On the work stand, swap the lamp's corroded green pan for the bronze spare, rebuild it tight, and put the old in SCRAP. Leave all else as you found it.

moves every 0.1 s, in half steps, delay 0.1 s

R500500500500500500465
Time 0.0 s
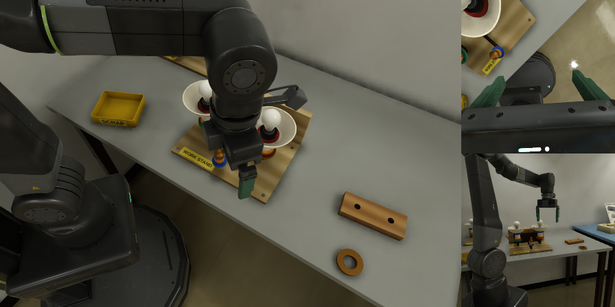C556 R503608316500600500532500405110e413528319

R498494510500498500500
R494482527500492500500
R489478551500486500500
R483480574500484500500
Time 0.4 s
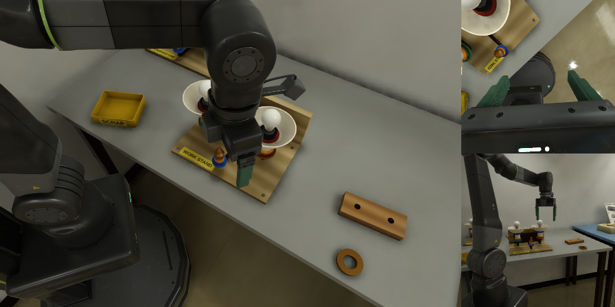C556 R503606321500600500536500407084e413528319

R480484590500482500500
R481484594502480500500
R481484594502480500500
R481484594500482500500
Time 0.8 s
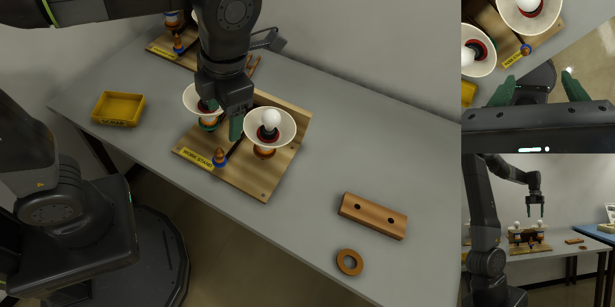C556 R498602343500600499551500414075e410528319

R481482594500482500500
R481484594502480500500
R481484592502480500500
R480484588502482500500
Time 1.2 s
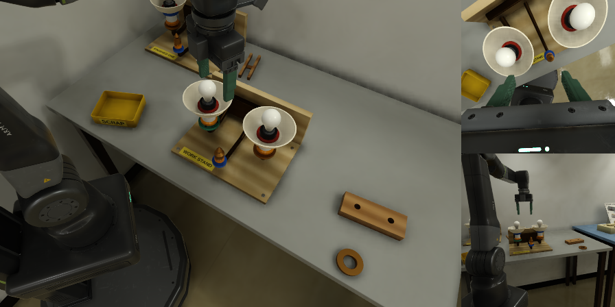C556 R494598363500600499563499422075e412528321

R484486572502486500500
R490490553502490500500
R493494529502494500500
R498498510
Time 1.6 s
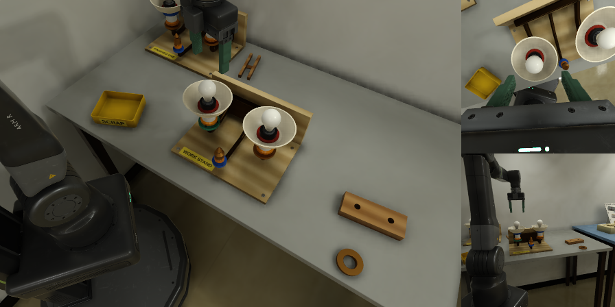C556 R491596376500600500569500428075e414528324

hold
R500500500
R498500500500500500489
R497512497500504500500
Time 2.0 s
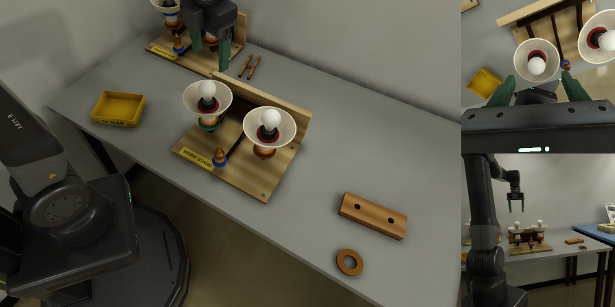C556 R491596376500600500569500428075e415528325

R493532496500514500500
R490550498500524500500
R488564497500532500500
R491566496500536500500
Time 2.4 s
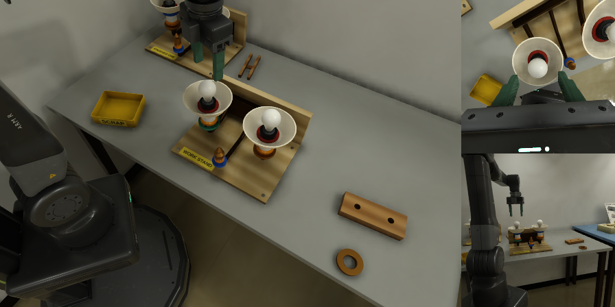C556 R489606376500600500556500417064e414528325

R495560497500538500500
R498552500500536500500
R500544500500532500500
R500536498500522498500
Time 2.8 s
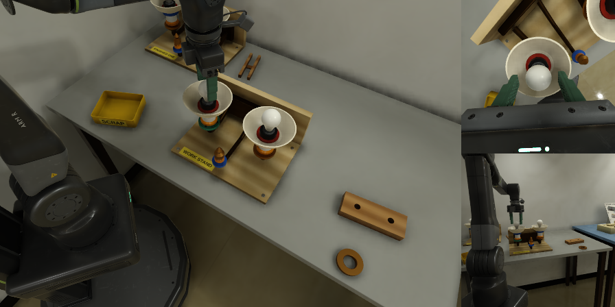C556 R489619376500600499531500405064e417529327

R498530498500510498475
R498518500
hold
hold
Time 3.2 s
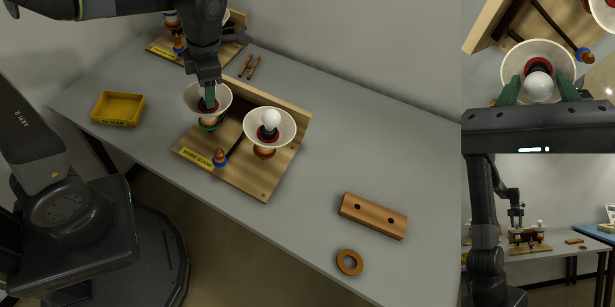C556 R489623375500600499527499404047e417529328

hold
hold
R500498500502500500496
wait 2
R500498500500474500500
R500498500500446500500
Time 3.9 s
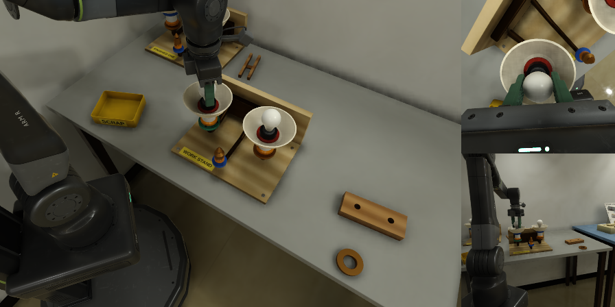C556 R489623375500600500529500404041e417529328

R500498500500420500500
R500498500500400500500
R500498500500392500500
R500498500500390500500
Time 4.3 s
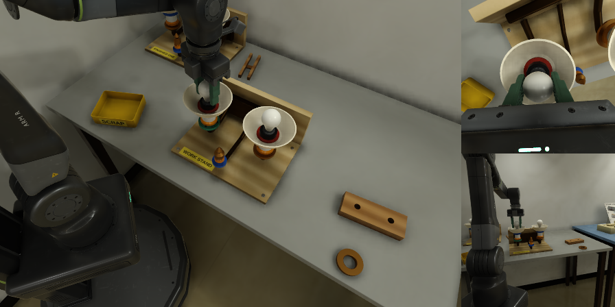C556 R489623375500600500575500434041e417529328

R500498502500390500500
R500498502500392500500
R498498502500392500500
R498498502500390500500
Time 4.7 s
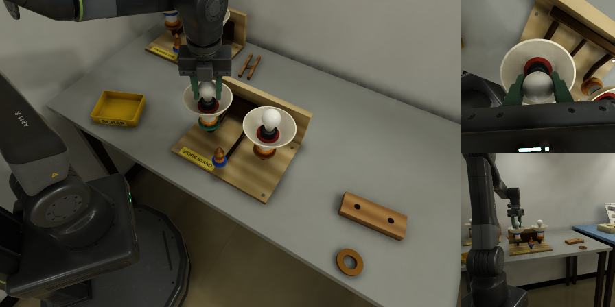C556 R489623375500600500598500521041e417529328

R498498502500390500500
R498498502500392500500
R498498500500392500500
R498498500500390500500
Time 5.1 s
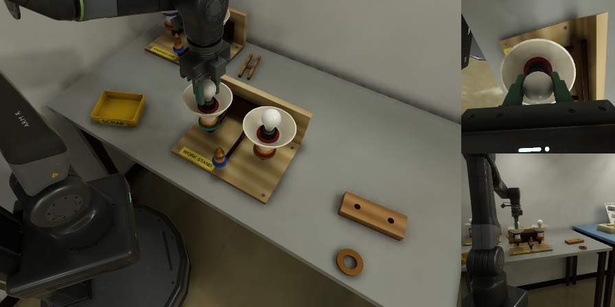C556 R489623375500600500550500587041e418529328

R498498500500390500500
R498498500500394498500
R498498500500412498500
R498498500500436500510
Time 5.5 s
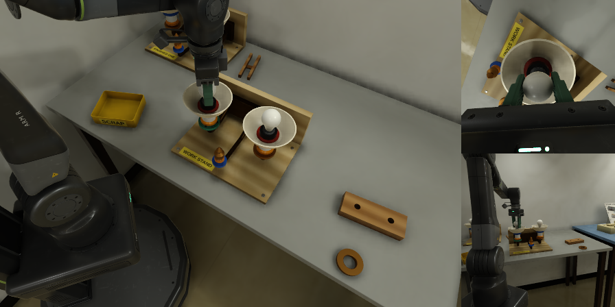C556 R489623375500600500479500598041e418529328

R496498499500468500500
R498498500500500500500
R498498500500538500500
R498500500500572500500
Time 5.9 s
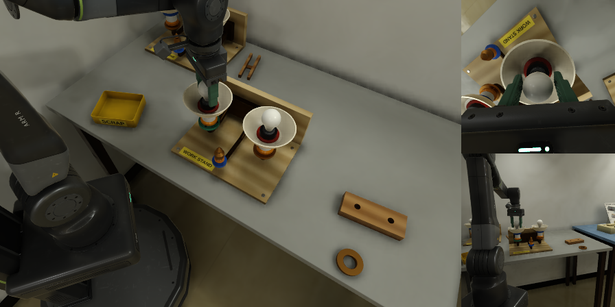C556 R489622376500600500458500591051e417529328

R498500498500594500500
R500500498500604500500
R500500498500608500500
R500500500500610500500
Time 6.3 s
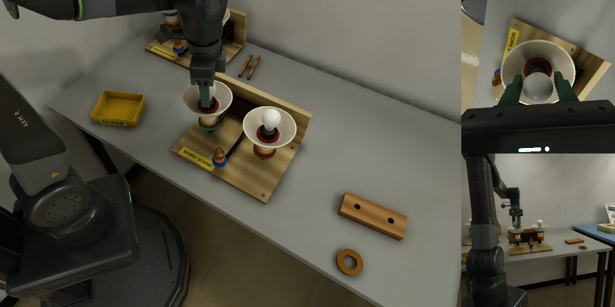C556 R489623375500600500518500598051e417529328

R498498500500610500500
R498498500502608500500
R500500498502608500500
R500500498500610502500
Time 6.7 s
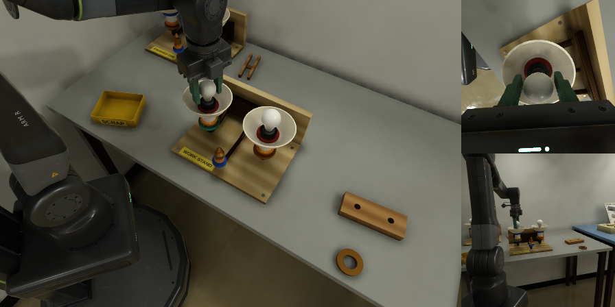C556 R489622375500600500585500552051e417529327

R500500500500610502500
R498498500500608500500
R498498500500608500500
R500500500500610500500
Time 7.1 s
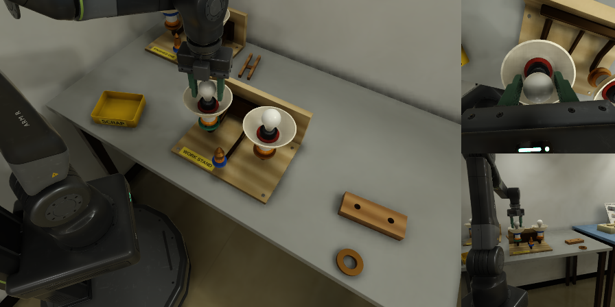C556 R489622375500600500592500462051e417529328

R500500498500610500500
R498500498500608500500
R498498500500608500500
R500498500500610500500
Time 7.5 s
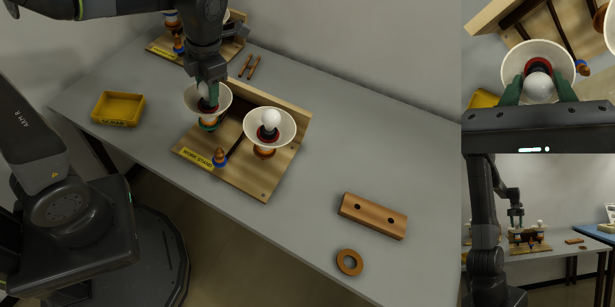C556 R489623375500600500533500406051e417529328

R500500498502610500500
R500500498502608500500
R498500500500608500500
R498500500500610500500
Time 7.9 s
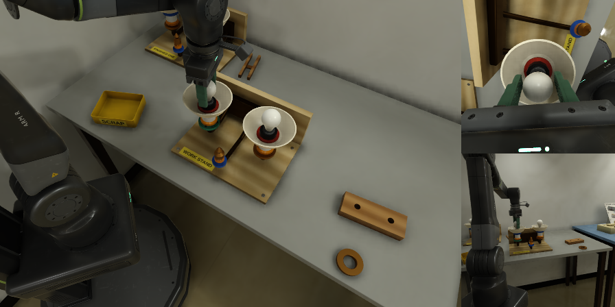C556 R489623375500600500462500408051e417529328

R500500500500610500500
R500498498500610500500
R500498500500608500500
R498498500502606500500
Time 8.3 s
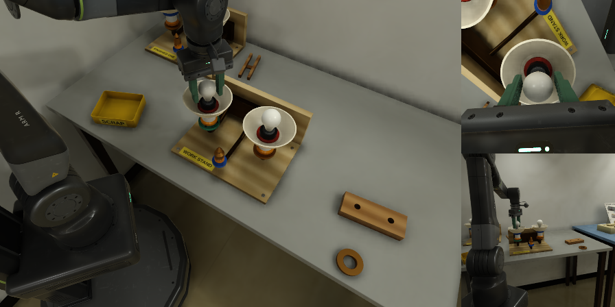C556 R489623375500600499403500477051e418529328

R498500500502600500500
R500500498500586500487
R500500498500552500500
R500500500500520500500
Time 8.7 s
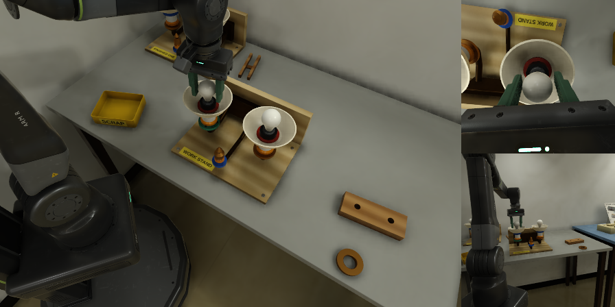C556 R489623375500600500410500544051e417529328

hold
hold
hold
hold
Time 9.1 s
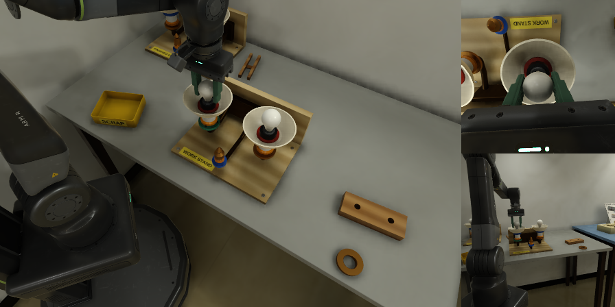C556 R489623375500600500412500548041e418529328

R498498498500500500496
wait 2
R498498500500462500500
R498498500500422500500
R498498500500402500500
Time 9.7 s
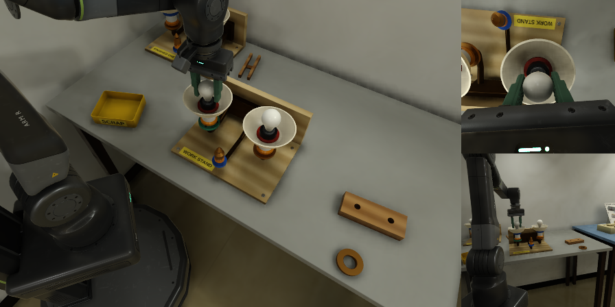C556 R489623375500600500402500521041e418529328

R498498498500394500500
R498498498500392500500
R498498498500392500500
R498498500500390498500
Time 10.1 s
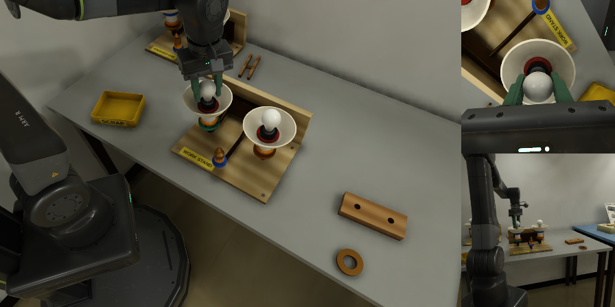C556 R489623375500600500413500452041e418529328

R500498500500390498500
R500498500500390500500
R500498500500390500500
R500498500500392500500
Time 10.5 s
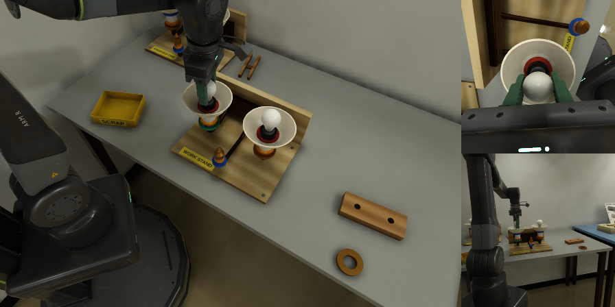C556 R489622375500600500488499401041e418529328

R500498500500392500500
R500498500502390500500
R500498500500390500500
R500498500500390498500
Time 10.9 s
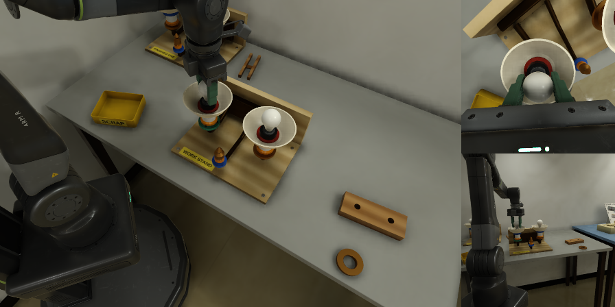C556 R489622375500600499566500425041e417529328

R500498500502392500500
R500498500500392500500
R500498500500390500500
R498498500500390500500
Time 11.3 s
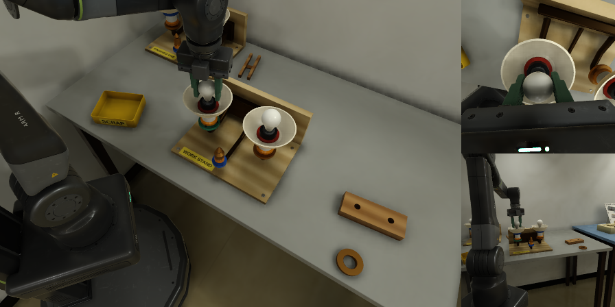C556 R489622375500600500599500488041e417529328

R498498500500392498500
R498498502500392500500
R498498502500390500500
R498498500500390500500
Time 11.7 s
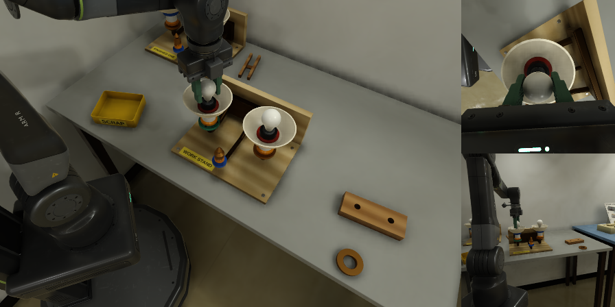C556 R489622375500600500568500573041e417529328

R498498500500390500500
R498498500500390500500
R498498500500392500500
R498498500500400500500
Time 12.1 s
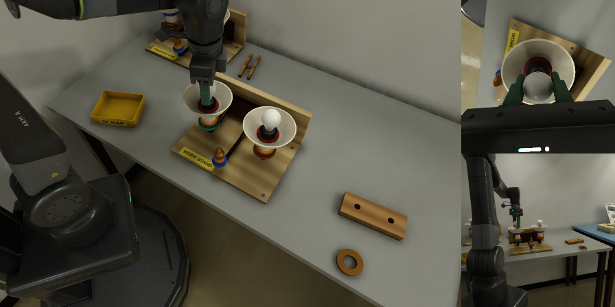C556 R489622375500600500491500600041e417529328

R498498500500414500510
R498498500500450500500
R498498500500492500500
R498498500502536500500
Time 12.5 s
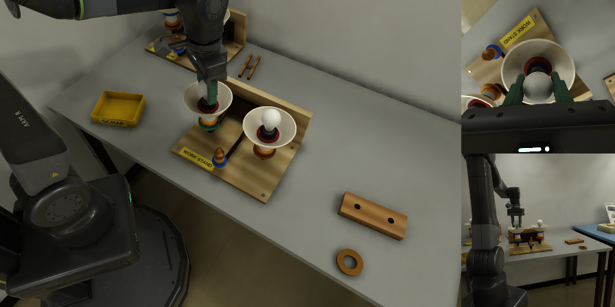C556 R489622375500600500454500589045e417529328

R498498500500572500500
R498500498500594500500
R500500500500604500500
R500498498500608500500
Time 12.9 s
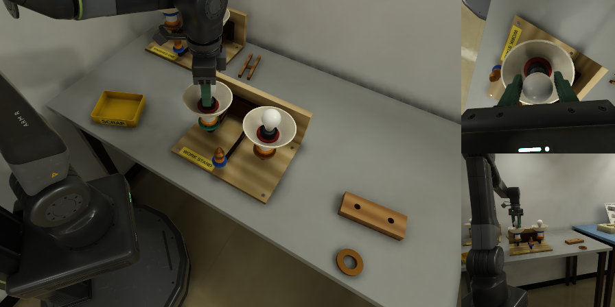C556 R489622375500600500508500600051e417529327

R500500500500608500500
R498500500500610500500
R498500498500610500500
R500498498500608500500
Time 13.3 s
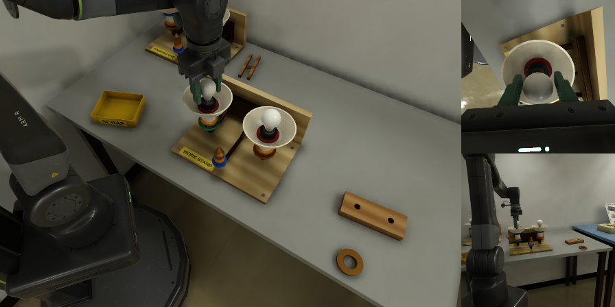C556 R489622375500600500586500552051e417529327

R500498500500608500500
R500500500500610500500
R498500498500610500500
R498500498502608500500
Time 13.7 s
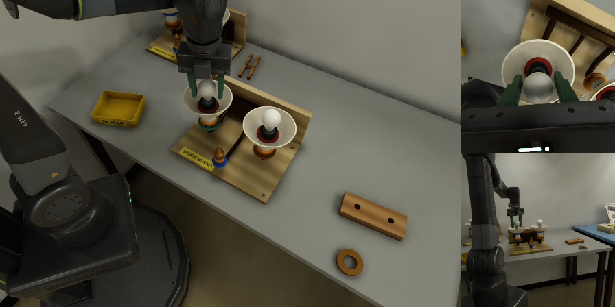C556 R489622375500600500596500471051e417529327

R500498500502608500500
R500498500500610502500
R500500500500610502500
R500500500500610500500
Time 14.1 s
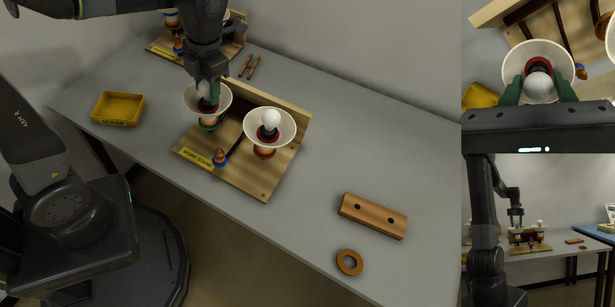C556 R489622375500600500552500415051e417529327

R498500498500608500500
R498500498500608500500
R500500500500610500500
R500498500500610500500
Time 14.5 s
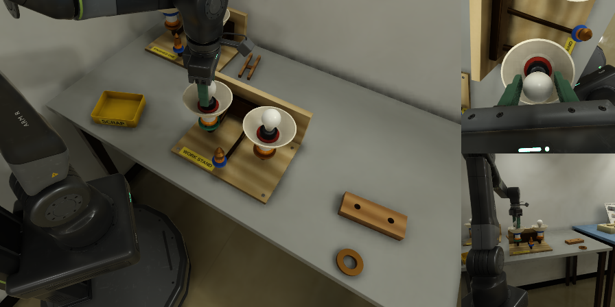C556 R489622375500600500471500404051e417529328

R498498500500608500500
R498500498500608500500
R500500498500610500500
R500500500500610498500
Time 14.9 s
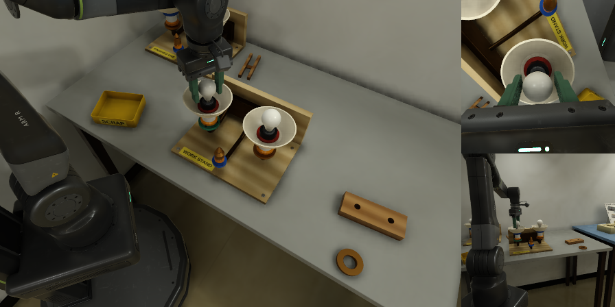C556 R489622375500600499410499457051e417529328

R498498500500608498500
R498498500502598500500
R500500500502584500487
R500500498500552500500
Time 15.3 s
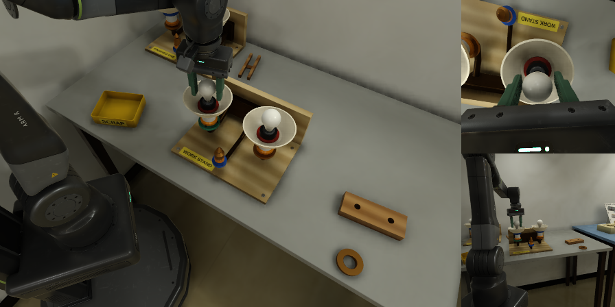C556 R489622375500600500406500533051e417529327

R500500498500520500500
hold
hold
R498498500
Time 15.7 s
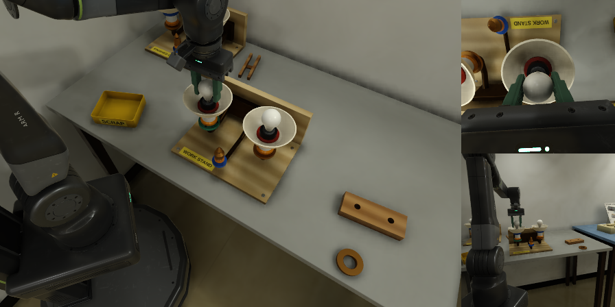C556 R489622375500600500412500548041e417529327

hold
R498498500500500500496
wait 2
R498498500500462500500
R498498500500422500500
R498498500500402500500
R498498500500394500500
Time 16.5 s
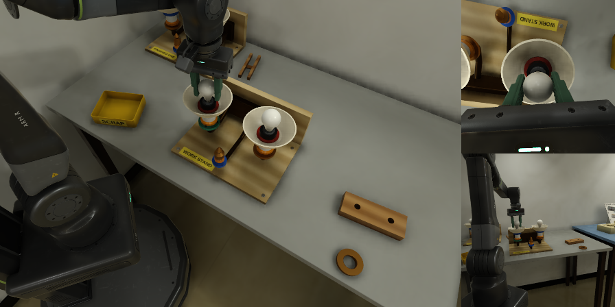C556 R489622375500600500402500521041e417529327

R498498500500392500500
R498498500500392498500
R498498500500390498500
R500498500500390498500
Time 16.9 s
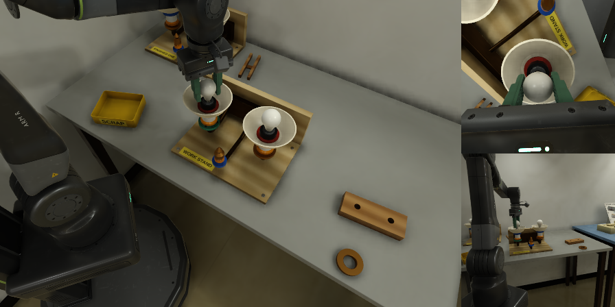C556 R489622375500600500418500443041e417529327

R500498500500392498500
R500498500500392498500
R498498500500390500500
R498498500500390500500
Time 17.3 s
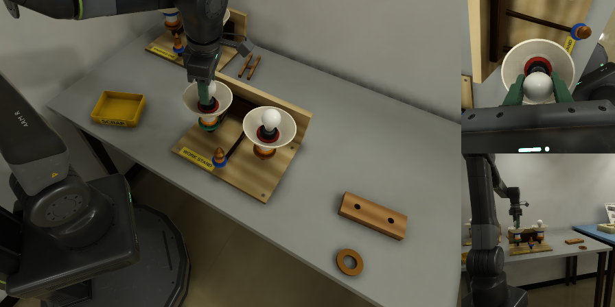C556 R489622375500600500498500400041e417529327

R498498500500390500500
R498498500500392500500
R498498500500392500500
R498498500500390500500
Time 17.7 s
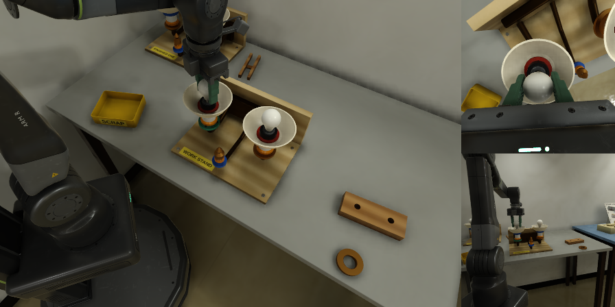C556 R489622375500600500573500432041e417529327

R498498500500390500500
R498498500500390500500
R498498500500392500500
R498498500500392500500
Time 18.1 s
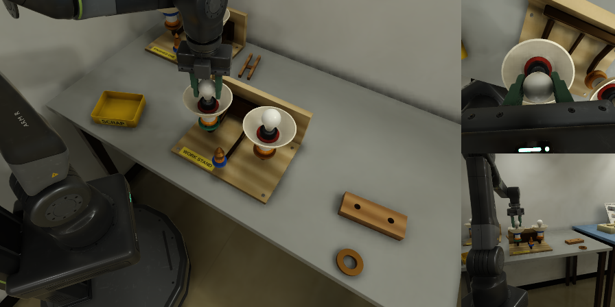C556 R489622375500600500600500499041e417529327

R498498500500390500500
R498498500500390500500
R498498500500392500500
R498498500500392500500
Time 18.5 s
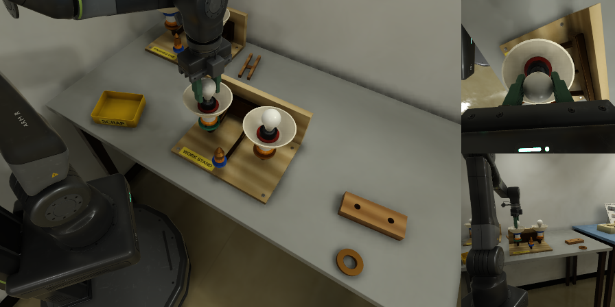C556 R489621375500600500568500573041e417529327

R498498500500390500500
R498498500500392500500
R498498500500398500500
R498498500500412500510
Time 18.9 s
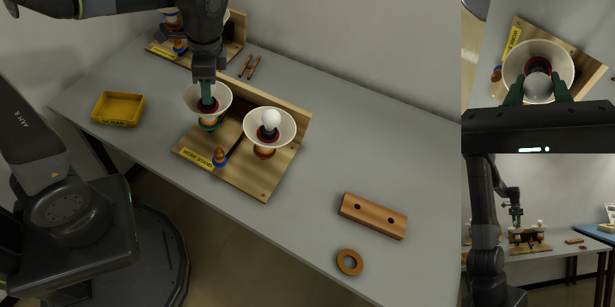C556 R489621375500600500482500598041e417529327

R498498500500450500500
R498498500500492500500
R498498500500536500500
R500500500500572500500
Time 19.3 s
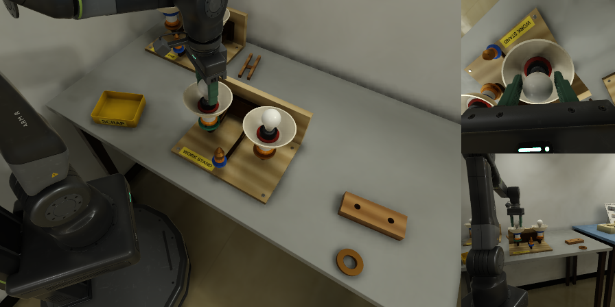C556 R489621375500600500457500590051e417529327

R500500498500594500500
R500500498500606500500
R498498500500608500500
R500498500500608500500
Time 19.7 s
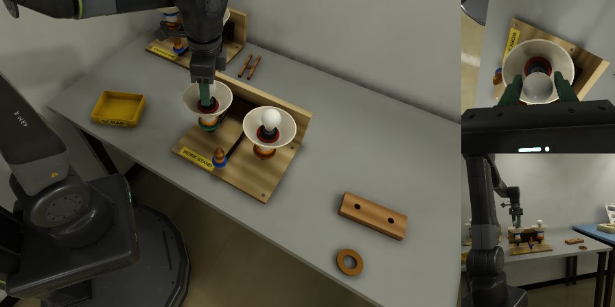C556 R489621375500600500529500596051e417529327

R500500498500610500500
R500500498500610500500
R498500500500608500500
R498500500500608500500
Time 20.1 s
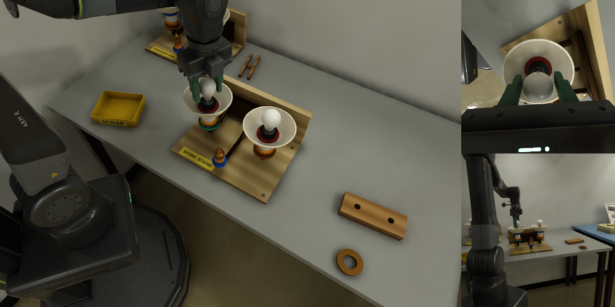C556 R489621375500600500586500552051e417529327

R500500500500610500500
R500498498500610500500
R500498498500610500500
R498500500500608500500
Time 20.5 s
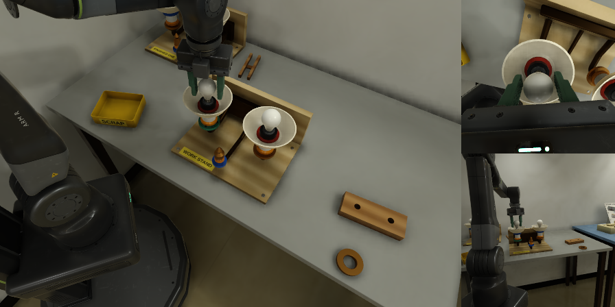C556 R489621375500600500596500471051e417529327

R498500500500608500500
R500500500500610500500
R500498498502610500500
R500498498502608500500
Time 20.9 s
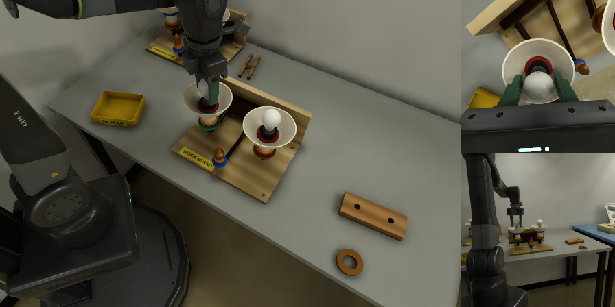C556 R489621375500600500533500406051e417529327

R498500500500608500500
R498500500500610500500
R500500500500610500500
R500498498500608500500
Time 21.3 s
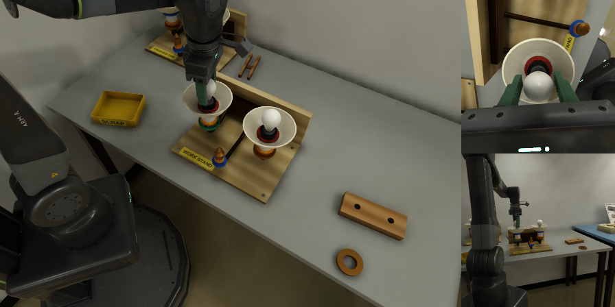C556 R489621375500600500461500408051e417529327

R500500500500608500500
R498500500502610500500
R498500500502610500500
R500498498500608500500
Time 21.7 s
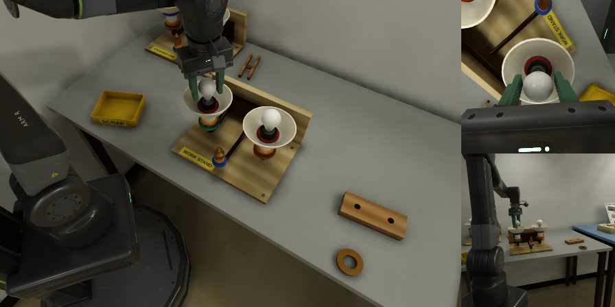C556 R489621376500600500406500467051e417529327

R500498498500598500500
R498500500500584500487
R498500500500552500500
R500500500500520500500
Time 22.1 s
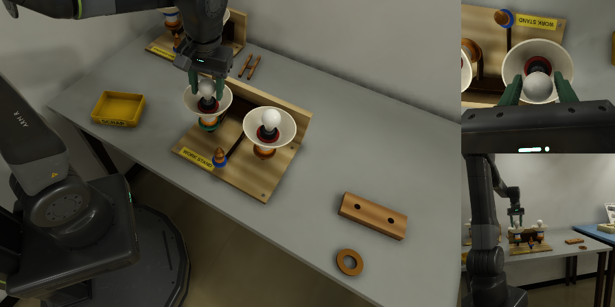C556 R488621375500600500410500544051e417529327

hold
hold
R498498498500500500500
hold
